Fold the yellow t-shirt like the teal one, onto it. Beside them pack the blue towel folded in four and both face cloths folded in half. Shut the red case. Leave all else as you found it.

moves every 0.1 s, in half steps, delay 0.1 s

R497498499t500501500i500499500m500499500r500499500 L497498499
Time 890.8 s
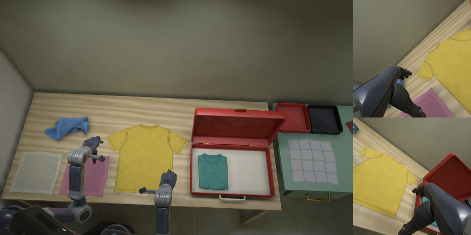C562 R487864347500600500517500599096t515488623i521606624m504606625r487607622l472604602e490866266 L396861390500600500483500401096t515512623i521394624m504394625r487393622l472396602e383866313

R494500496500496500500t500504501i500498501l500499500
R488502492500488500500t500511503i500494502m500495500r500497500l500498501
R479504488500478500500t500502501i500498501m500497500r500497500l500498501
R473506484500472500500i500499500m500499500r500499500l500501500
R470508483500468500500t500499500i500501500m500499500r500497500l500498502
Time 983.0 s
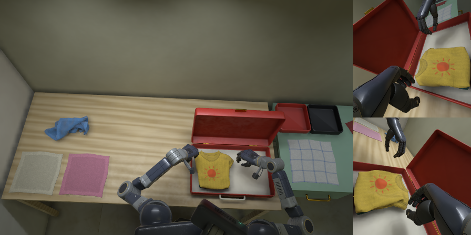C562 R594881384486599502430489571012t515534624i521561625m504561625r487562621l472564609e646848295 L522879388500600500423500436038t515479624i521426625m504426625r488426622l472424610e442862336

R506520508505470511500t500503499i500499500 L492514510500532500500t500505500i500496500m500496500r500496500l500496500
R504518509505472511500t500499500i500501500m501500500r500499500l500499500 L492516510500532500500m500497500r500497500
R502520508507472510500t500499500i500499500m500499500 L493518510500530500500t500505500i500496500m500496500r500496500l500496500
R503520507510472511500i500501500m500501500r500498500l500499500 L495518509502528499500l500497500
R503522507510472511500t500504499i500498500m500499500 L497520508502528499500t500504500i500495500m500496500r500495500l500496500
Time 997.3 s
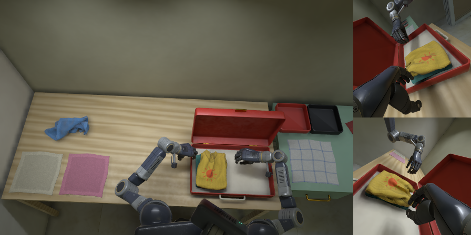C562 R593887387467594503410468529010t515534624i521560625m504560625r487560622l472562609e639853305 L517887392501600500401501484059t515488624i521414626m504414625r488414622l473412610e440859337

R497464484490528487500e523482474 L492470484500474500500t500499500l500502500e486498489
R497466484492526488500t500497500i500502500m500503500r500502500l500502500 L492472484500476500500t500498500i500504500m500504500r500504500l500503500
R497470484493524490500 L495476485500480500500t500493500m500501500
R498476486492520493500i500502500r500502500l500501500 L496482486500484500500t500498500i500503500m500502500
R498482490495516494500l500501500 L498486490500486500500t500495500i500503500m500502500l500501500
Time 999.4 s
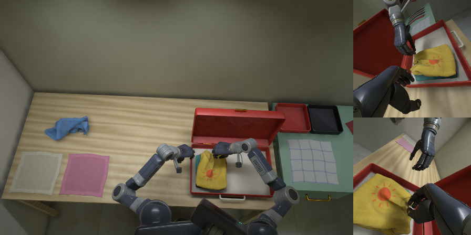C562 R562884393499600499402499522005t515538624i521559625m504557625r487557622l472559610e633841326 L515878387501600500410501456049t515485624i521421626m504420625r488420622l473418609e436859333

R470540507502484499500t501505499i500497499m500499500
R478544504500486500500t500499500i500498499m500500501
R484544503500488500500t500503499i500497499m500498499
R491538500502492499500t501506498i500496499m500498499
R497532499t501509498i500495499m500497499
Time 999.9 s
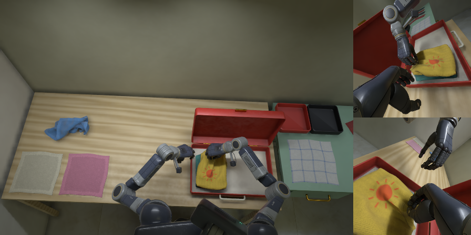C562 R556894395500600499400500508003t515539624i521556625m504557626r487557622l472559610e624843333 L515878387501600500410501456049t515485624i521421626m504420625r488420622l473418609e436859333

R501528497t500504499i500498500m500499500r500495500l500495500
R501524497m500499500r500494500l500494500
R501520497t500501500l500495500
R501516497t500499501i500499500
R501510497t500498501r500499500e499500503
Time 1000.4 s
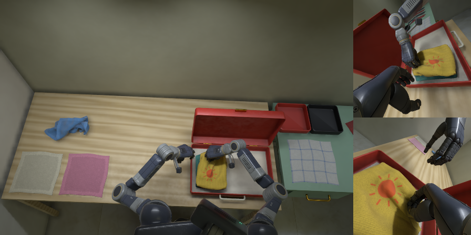C562 R555902395501600500400501507000t515543623i521554625m504554625r487551622l472553610e622847332 L515878387501600500410501456049t515485624i521421626m504420625r488420622l473418609e436859333

R499506498r500499500l501499500e500496504
R502502499r500498500l501498500
Rt500499500
Rt500498500
hold
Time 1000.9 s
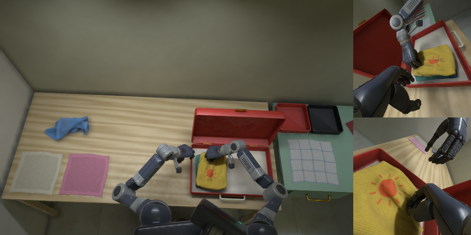C562 R555904395501600500400501507000t515541623i521554625m504554624r487549622l473551610e622847332 L515878387501600500410501456049t515485624i521421626m504420625r488420622l473418609e436860333

Ri500501501m500501501
Rt500499501
Ri500501500
hold
R501500497i500500499
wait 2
Ri500500501r500501500l499501500
Rt500498500i500502501m500502500r500505500l499504500
Rt500496500i500504500m500504500r500507500l500507500
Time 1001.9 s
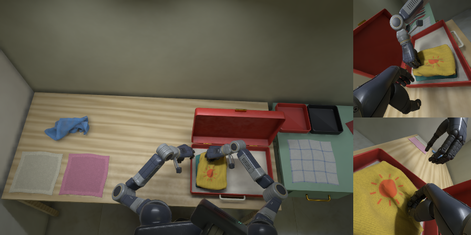C562 R556904395501600500400501507000t515540624i521554625m504555625r487549622l473551610e622847332 L515878387501600500410501456049t515485624i521421626m504420625r488420622l473418609e436860333

Rt500495500m500504500r500507500
Rt500495500i500504500m500504500r500506500l500505500
Ri500503501l500504500
Rt500494501i500506501m500505501r500504500l500505500
Rt500494501m500505501
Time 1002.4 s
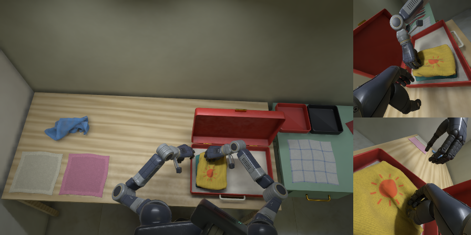C562 R556904395501600500400501507009t515535624i521559625m504559625r487559622l472561610e622847332 L515878387501600500410501456049t515485624i521421626m504420625r488420622l473418609e436860333

Rt500492500i500508500m500507500r500505500l500505500
Rt501493500i500507500m500505500
Rt501494500m500504500
Rt500498500r500498500l500498500
Rt500506499i500498500m500499500r500496500l500496500
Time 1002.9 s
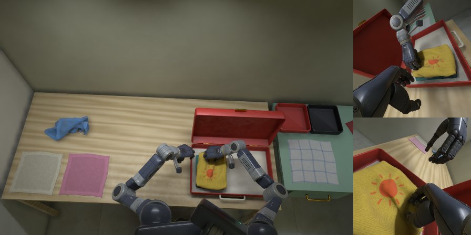C562 R556904395501600500400501507023t515528624i521565625m504567625r487564622l472566610e622847332 L515878387501600500410501456049t515485624i521421626m504420625r488420622l473418609e436860333

Rt501514497i500494499m500496499
Rt502520494i500490497m500494498
Rt502517494m500495498
Rt501508497i500496499m500498499l500501500
Rt499494502i500502501m500502501r500503500l500503500
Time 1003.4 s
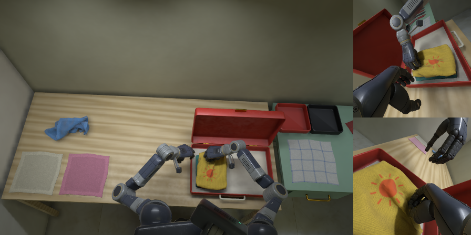C562 R556904395501600500400501507000t517547619i521557623m504561623r487561622l472562610e622847332 L515878387501600500410501456049t515485624i521421626m504420625r488420622l473418609e436860333

Rt499484505i500507502m500505502r500505500l500506500
Rt499481505i500508502m500505502r500506500
hold
Ri500504501
Rt500493501i500506501m500503500r500503500l500503500
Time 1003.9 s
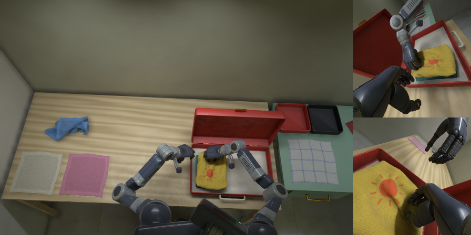C562 R556904395501600500400501507020t515530624i521564625m504566625r487567622l472568610e622847332 L515878387501600500410501456049t515485624i521421626m504420625r488420622l473418609e436860333

Rt500493501i500507501
Rt500493501i500507501
hold
Rt500493500i500507500m500503500r500503500l500503500
Ri500507500
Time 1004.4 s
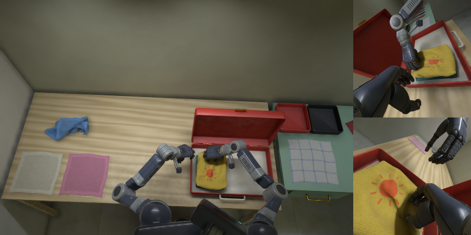C562 R556903395501600500400501507031t515523625i521569625m504569625r487570622l472571610e622847332 L515878387501600500410501456049t515485624i521421626m504420625r488420622l473418609e436860333

hold
hold
Rt500495500i500506500m500503500r500502500l500503500
Ri500506500
Rt500493500i500509500m500505500r500504500l500505500
Rt500495500
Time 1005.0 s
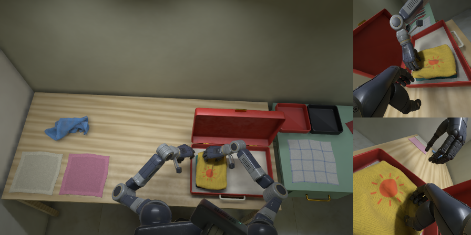C562 R556904395501600500400501507042t515517624i521576625m504573625r487574622l472576610e622847332 L515878387501600500410501456049t515485624i521421626m504420625r488420622l473418609e436860333

Rt500496500i500508500m500505500r500505500l500504500
hold
Rt501495500i501507500m500504500r500505500l501504500
Rm500503500
Rt501493500i501507500m500505500r500504500l500505499
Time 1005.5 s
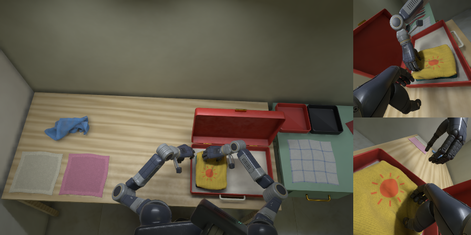C562 R556904395500600500400500507054t515512624i521583625m504579625r487580622l472582610e622847332 L515878387501600500410501456049t515485624i521421626m504420625r488420622l473418609e436860333

Ri500506500
Rt500493500i500507500m500505500r500505500l500502500
Rt500494500l501500501
Rt500494500i500506500m500503501l500503500
hold
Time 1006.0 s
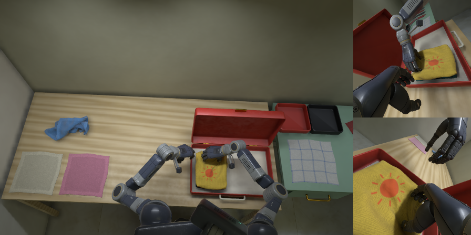C562 R556904395500600500400500507067t515505624i521589625m504585625r487586622l472587609e622847332 L515878387501600500410501456049t515485624i521421626m504420625r488420622l473418609e436860333

Ri500504500m500501500
Rt500503500i500499500m500499499r500496500l500496500
Rt500511500i500495500m500497499
Rt500517500i500492500m500496500
Rt500515499i500492500m500495500r500497500l500498500
Rt500508499i500493500m500495500r500495500l500495500
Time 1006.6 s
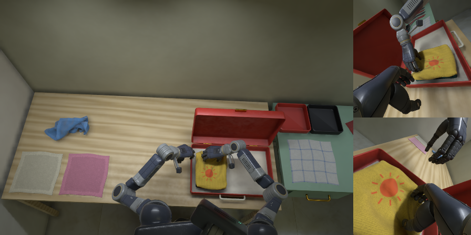C562 R556904395500600500400500507057t515512625i521586626m504584625r487583622l472585609e622847332 L515878387501600500410501456049t515485624i521421626m504420625r488420622l473418609e436860333

Ri500495500m500494500r500492500l500493500
Ri500496500m500495500r500492500l500493500
Rt500499500m500496500r500494500l500494500
Rm500497500r500496500l500496500
Rr500497500l500497500
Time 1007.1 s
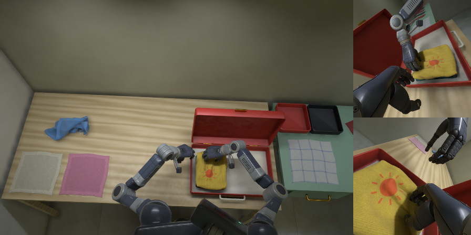C562 R556904395501600500400501507042t515520624i521578626m504576625r487574622l472576609e622847332 L515878387501600500410501456049t515485624i521421626m504420625r488420622l473418609e436860333

Ri500498500
Rt500499501
Rr500499500l500499500
Rm500499500
Rt500501500i500499500r500498500l500498500
hold
Rm500499501
Ri500499500
Rm500499500
Ri500498500m500499500r500499500l500499500
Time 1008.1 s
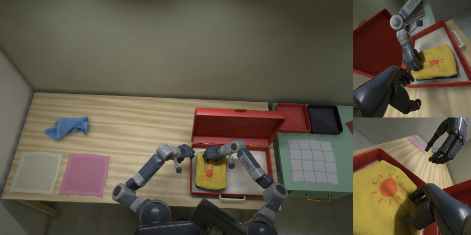C562 R556904395501600500400501507039t515519624i521576626m504572625r487569622l472571609e622847332 L515878387501600500410501456049t515485624i521421626m504420625r488420622l473418609e436860333

Rt500501500
Rm500499500
Rr500499500l500499500
Ri500499500m500499500
Rt500501500
hold
Ri500499500m500499500r500499500l501499500
Rt500501500i500498500
hold
Rt500502500l500499500
Rm500499500r500499500
hold
Ri500498500l500499500
Rt500501500m500499500r500499500
Rt500502500
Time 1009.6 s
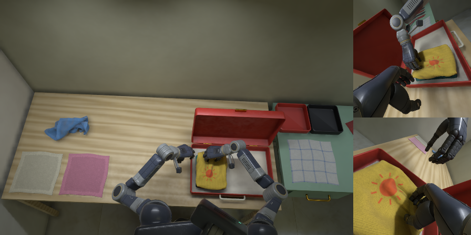C562 R556904395501600500400501507034t515522625i521573626m504569625r487565622l473567609e622847332 L515878387501600500410501456049t515485624i521421626m504420625r488420622l473418609e436860333

Rl500499500
Ri500498500m500499500r500499500
Rt500502500l500499500
Rm500499500r500499500l500499500
Rm500499500r500499500l500498500
Rt500502500i500498500m500499500r500499500
Rm500499500r500499500
R501496497m500499500r500499500l500499500 L499498498500498500500
